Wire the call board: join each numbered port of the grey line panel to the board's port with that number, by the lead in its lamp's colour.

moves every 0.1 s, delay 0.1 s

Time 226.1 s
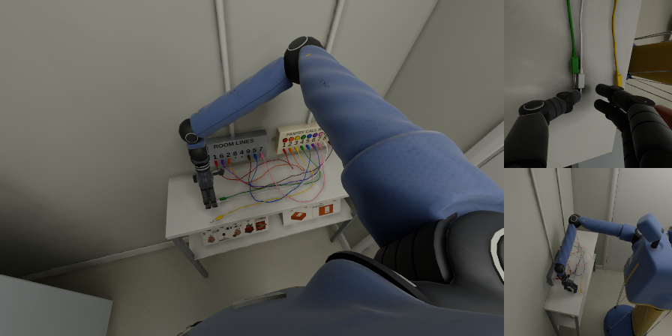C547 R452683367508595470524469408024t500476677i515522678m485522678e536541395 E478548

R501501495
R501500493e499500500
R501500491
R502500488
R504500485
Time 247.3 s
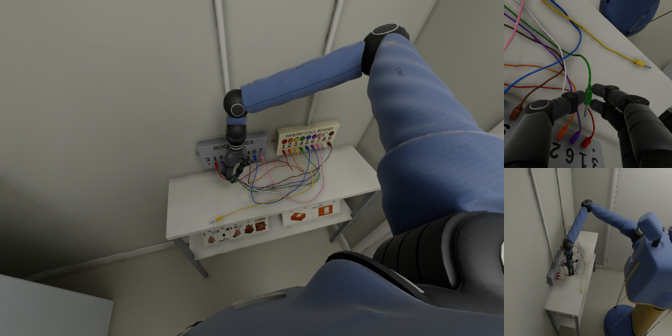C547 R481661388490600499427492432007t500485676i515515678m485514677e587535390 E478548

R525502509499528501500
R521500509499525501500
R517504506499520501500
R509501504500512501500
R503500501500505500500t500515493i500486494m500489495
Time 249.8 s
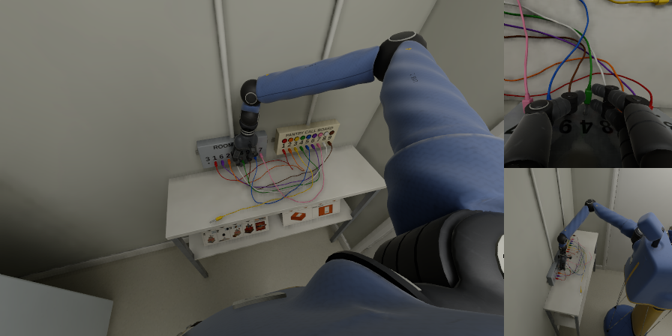C547 R489662412487599501406488468007t500485676i515515678m485514678e597537387 E478548

R497496509
R497496508t500514494i500488495m500490496
R498497507t500515494i500486494m500488495
Rt500517492i500484493m500487494
hold
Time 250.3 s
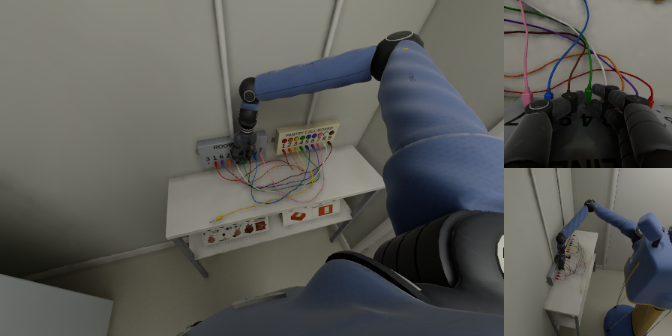C547 R488661416487599501406488468007t500485675i515515678m485514678e595537388 E478548

hold
Rt500508497i500492497m500493498
Rt500500501i500499500m500500501
Rt500498500i500501500m500502500
Rt500497500i500502500m500503500
Rt500496499i500502499m500503499
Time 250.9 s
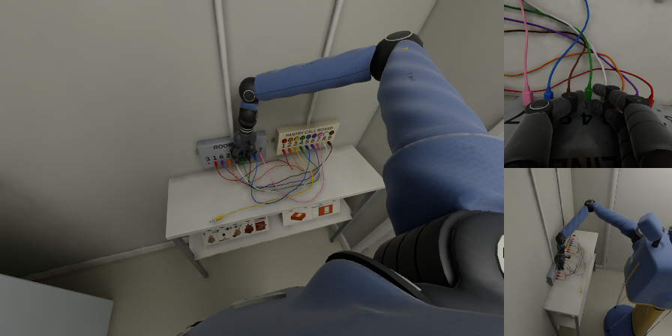C547 R488661416487599501406488468009t500484676i515517679m485515678e595537389 E478548

Rt500497500
Rt500496501i500501500m500503500
Ri500501500
R501497497t500495501
R503493493e505494498
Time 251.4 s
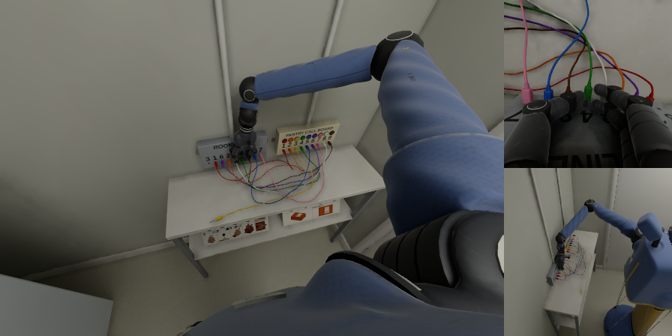C547 R488661416487599501406488468012t500483675i515519678m485517677e595537388 E478548

R506490486502501497500t500495501e502492499
R511491477505503493500t500496502e498490500
R513495471507505490500t500499501
R514500471508506488500m500501500
R510505479507504490500
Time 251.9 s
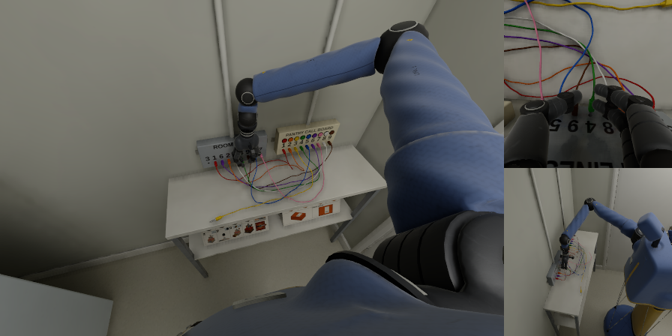C547 R493658407497600509404499473018t500479676i515520678m485519678e594532388 E478548

R506512491
R503512502
R500505508
R498499510m500501501
R496497512
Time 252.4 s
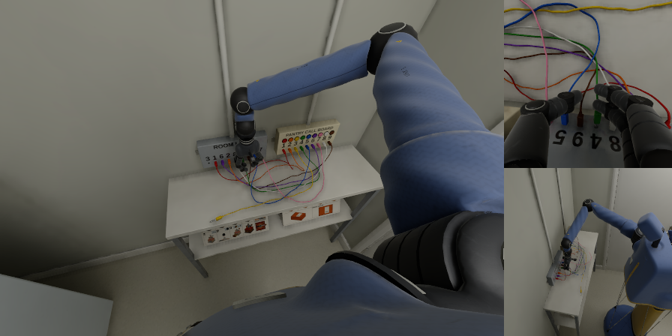C547 R496662406503599513403507475018t500479676i515520678m485519677e589533390 E478548

R495497512
R495497512t500499500m500501501
R496497512
R495497512e496498501
R495497513
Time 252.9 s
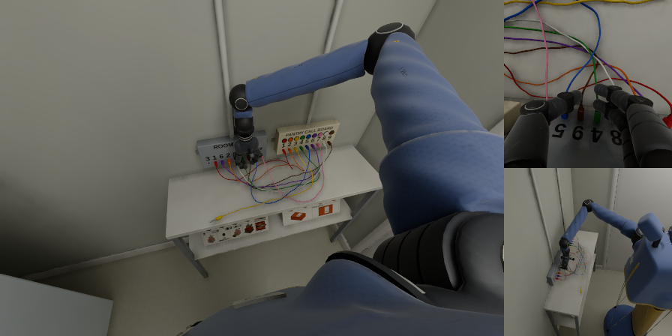C547 R495661410504599512404507474019t500478676i515520678m485520678e588534391 E478548

R495497513
R495498513502503501500
Rm500502501
hold
R496496507t500499500i500502500m500505501
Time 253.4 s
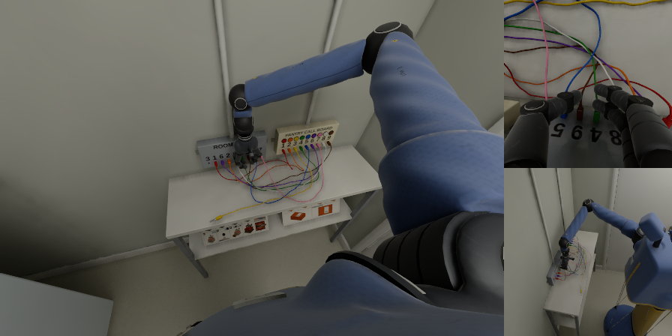C547 R494662411504599511404507472019t500478676i515520678m485519677e587533392 E478548

R495494497m500505502
R494493483m500506502
R492491468502500500500
R489491457501492500500e494495501
R483493455499481499500m500499499e487495503
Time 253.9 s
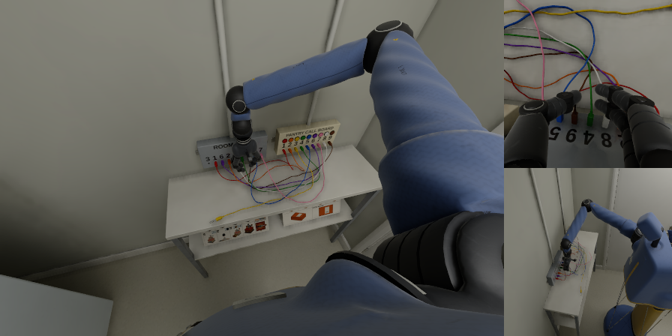C548 R492660400503599513404507472023t500477676i515521678m485524679e587532389 E478548

R479496458498474499500e483498504
R476499461497472498500e480500505
R476500462497471498500e478500505
R475499461497471498500m500499500e476500505
R475498461498471499500e475499504
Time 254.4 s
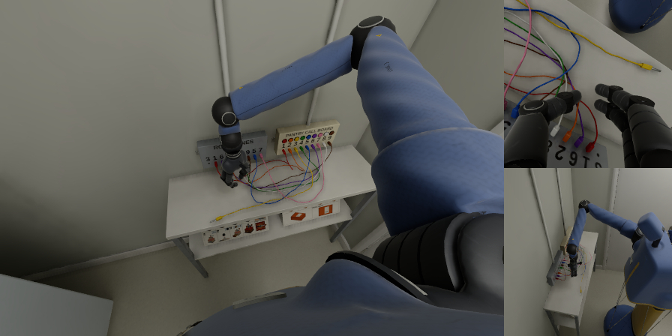C547 R481659380500599511428508431022t500477676i515521678m485522678e576531393 E478548

R476499460498471499500
R476498460497471498500
R475498461497471498500
R476501463497472499500
R478504465498472499500e469503501
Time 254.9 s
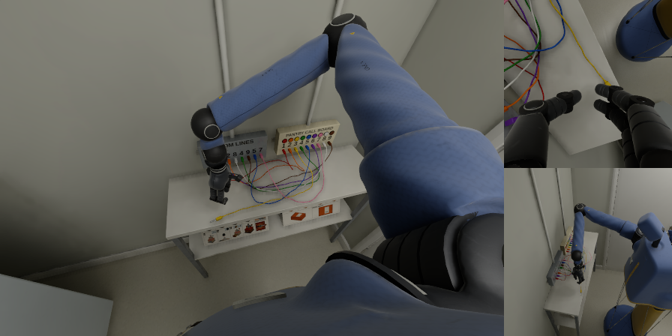C547 R469659360498600507474506404022t500477676i515521678m485522678e559530395 E478548

R481509470498471499500e470505500
R484515475497471498500
R489523482497471498500
R493530488498471499500
R496532493498475499500
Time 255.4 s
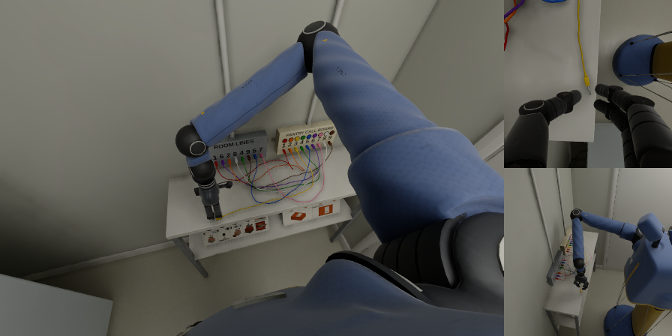C547 R461667348499600502526502403022t500477676i515521678m485522678e543533395 E478548

R498527496498480499500e496519501
R499518498499487500500e497510500
Re501504500
hold
hold
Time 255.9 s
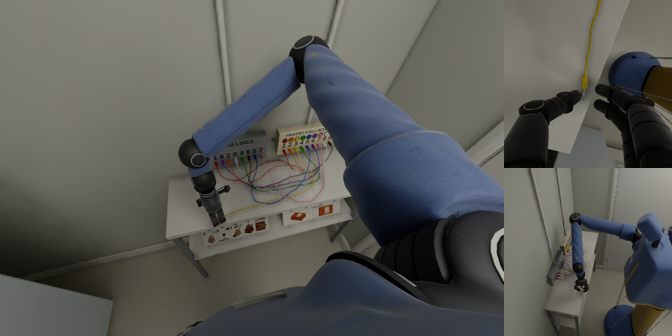C547 R460678346500600500550500413022t500477676i515521678m485522678e539541395 E478548

hold
R501506504500502500500t500501500i500498500m500498500
R503512508500504500500t500508498i500493498m500493498
R504515508500505500500t500502499i500498499m500497499
R504515506500504500500t500510497i500492498m500492498
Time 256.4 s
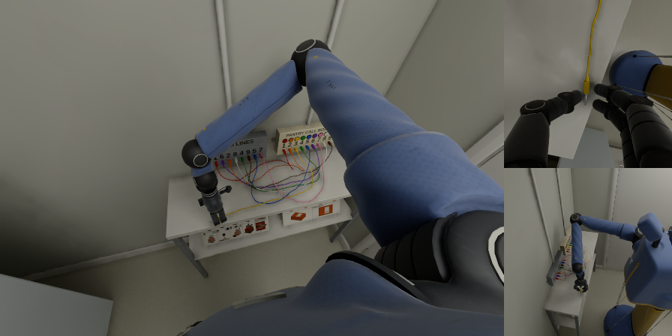C547 R461681349500600500546500411014t500481675i515518677m485518677e541543396 E478548

R502514502t500498501i500502501m500502501
R500512500t500497502
R499509498
R499506498
hold
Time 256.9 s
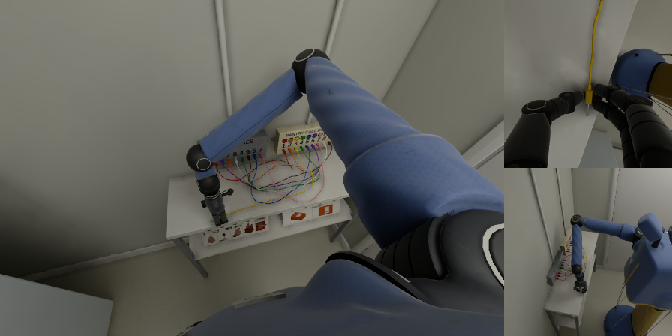C547 R462687350500600500544500410015t500481676i515519678m485518678e542549396 E478548

Rt500498501
hold
Ri500501501m500502501
Rt500502501i500497501m500497501
Rt500503501i500496501m500496501
Rt500504500i500495500m500496500
Rt500505500i500494500m500494500
Rt500501500i500499500
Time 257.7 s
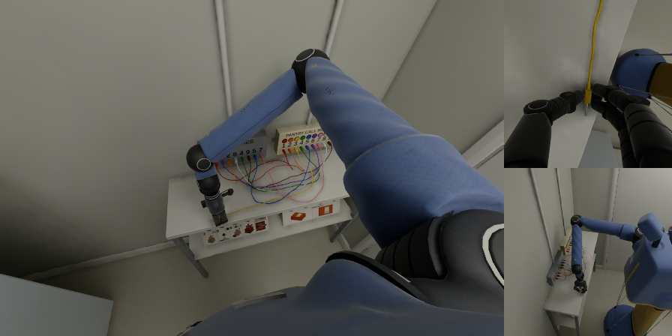C547 R462687350500600500544500410011t500482677i515516678m485516678e542549396 E478548

Rt500504499i500497499m500497499
Rt500512495i500491496m500492496
Rt500519491i500486494m500487494
R500502498t500520491i500485494m500486494
R500496497i500485494
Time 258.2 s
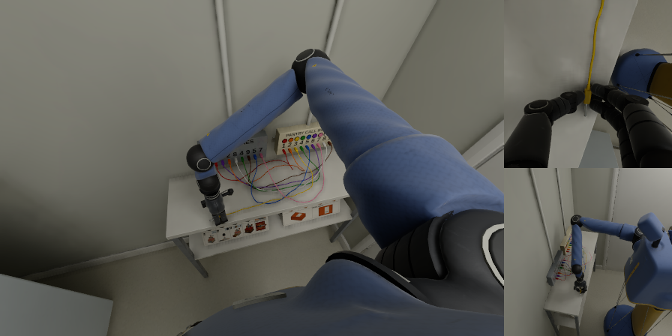C547 R462687351500600500544501410007t500484676i515514678m485513678e542549396 E478548

R500488496
R500477497t500516493i500487495m500488495
R500471499500503499500t500513495i500490496m500491497
R499472503500513500500e504479501
R497475506501522500500t500514494i500489495m500490496e507483500
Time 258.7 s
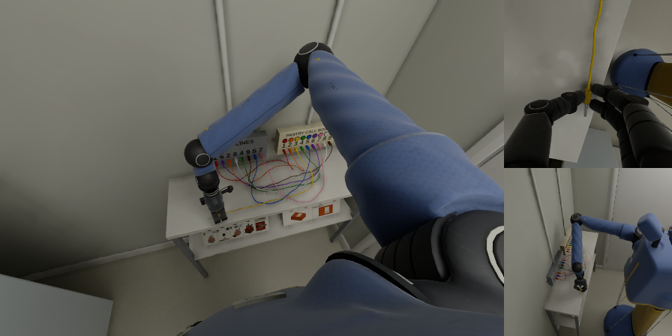C547 R462680350500600500543500409007t500484676i515514678m485513678e543544396 E478548

R495476510502527500500e507488500
R495477512502529500500t500516493i500487495m500488495e508490500
R495478513501529500500t500518492i500486494m500487494e506490499
R495480513501528500500t500519492i500485494m500486494e508491500
R495482515502528500500e506492500
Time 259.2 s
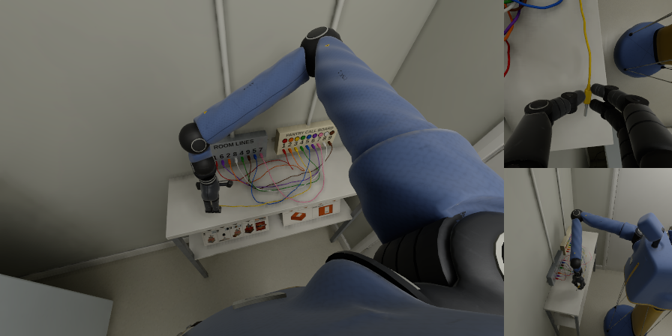C547 R460667355500600502497502400007t500484676i515514678m485513678e546536395 E478548

R494484516502528500500e505494500
R494487517502528500500e504497500
R494491518502528500500e502500500
R493494519502528500500e503501501
R492496520502528500500e498493500
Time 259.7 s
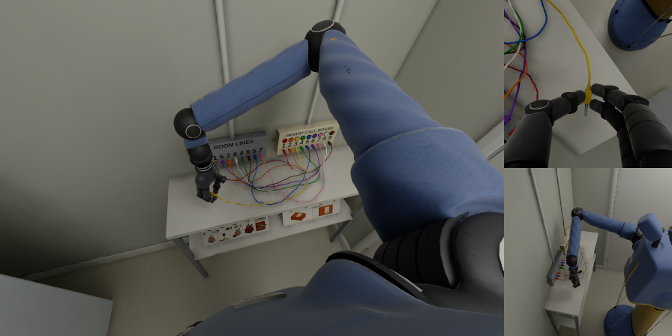C547 R458661365501600504448504415007t500484676i515514678m485513678e548533395 E478548

R492498522502528500500e494485499
R492500523502528500500e494491499
R492501523502528500500e496501500
R492501522502528501500e500509501
R494501518502523501500e500508501
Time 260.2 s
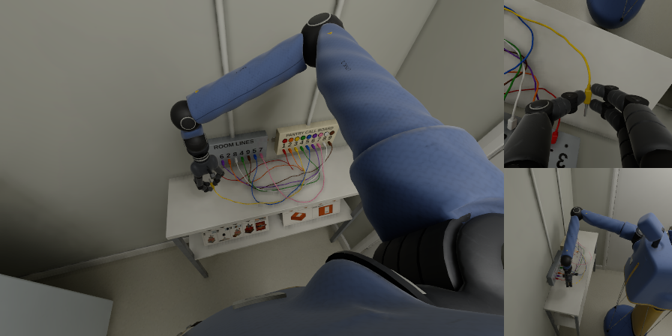C547 R454660377503600506413506452007t500484676i515514678m485513678e544530395 E478548

R496503512501516500500e499507501
R497502505501508500500t500516493i500486495m500488495
Rt500512495i500489496m500491496
hold
hold
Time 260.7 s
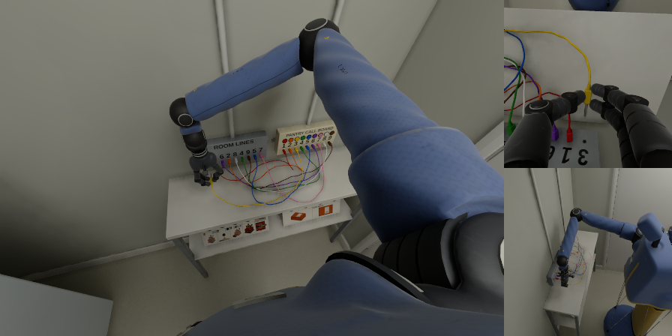C547 R452662383504600506403505476007t500484676i515514678m485514678e543532395 E478548

R498498508500499500500m500490496
R495498517500498500500
R493499526500497500500
R492499530500496500500
R493498526
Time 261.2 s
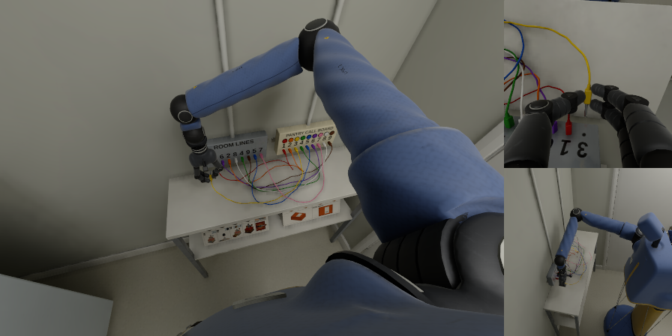C547 R450662390504600506404505473007t500484676i515514678m485514678e543532395 E478548

R494498519e498500500
R496499512e498500500
R497498509e499500500
R497498506e498501500
R497498504
